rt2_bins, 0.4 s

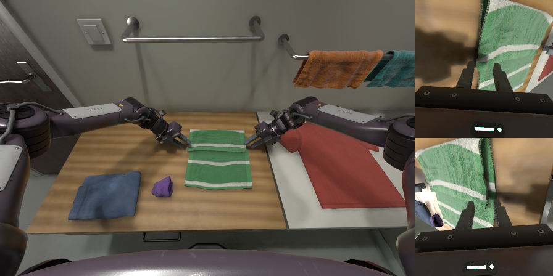R 584 -195 825, 0 62 -79, 0 -79 -62, 34. L 585 105 824, 0 -61 -79, 0 -79 61, 34. Base. Head 0 52. Camera 133 0 1451, 61 0 -79, 0 -100 0

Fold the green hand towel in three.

0 124 125 137 121 135 108 162 124 131 137 136 135 149 162 128 128 128 128 128
